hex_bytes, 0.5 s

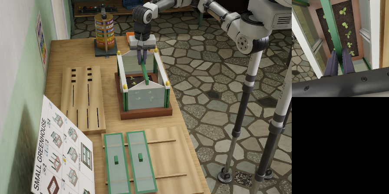R -8 819 1329, 0 100 0, -99 0 -15, 11. Base. Camera 1013, 1 61 79, 100 -1 0

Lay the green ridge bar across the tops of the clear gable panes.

800800800800800800C30800800800
